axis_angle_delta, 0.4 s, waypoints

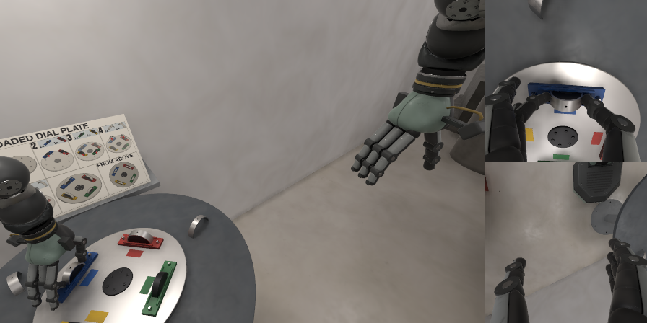R 432 -381 342, -1 0 -100, 0 100 0, 126, tips 0 -75 145, 23 74 147, 0 74 147, -23 74 147. L 527 366 42, 0 0 -100, 95 -30 0, 49, tips 0 34 145, 23 -77 145, 0 -32 147, -23 -78 145. Base. Camera 142 -16 583, 82 -15 -55, -18 -98 0

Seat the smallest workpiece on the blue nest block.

right position: 0.1 0.0 0.0
left position: 0.0 0.1 1.5; rotation: -0.28 0.64 0.71 0.7; gripper: 5.1; thumb: 0.0 0.3 0.0; index: 0.0 0.0 0.0; middle: 0.0 -0.2 0.0; ring: 0.0 0.0 0.0
base: 0.0 0.0 0.0
